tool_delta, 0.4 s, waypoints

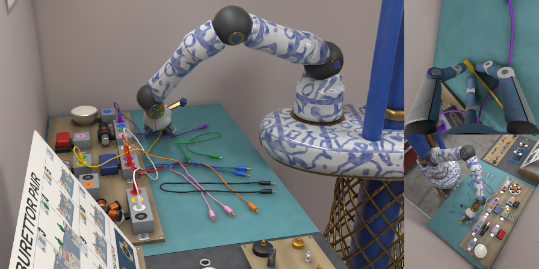R -128 639 1500, 7 67 74, -6 74 -67, 22, tips 0 -20 147, 17 7 146, -17 7 145. Base. Camera 1476, 0 41 91, 100 -1 0

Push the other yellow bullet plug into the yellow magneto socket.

R501511511500499499504t500500500i501505502m497503502 B500500500
